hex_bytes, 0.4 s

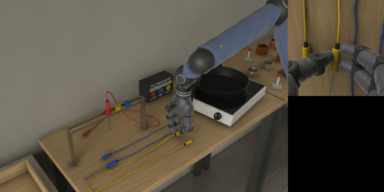R 135 829 1020, -4 100 2, -55 -3 84, 7, tips 0 -15 175, 15 15 178, -15 14 178. Base. Camera 1727, -1 54 84, 100 1 0

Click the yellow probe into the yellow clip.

95E8A35C752F9D1A58FFF8007B983380083481A800833820800800800
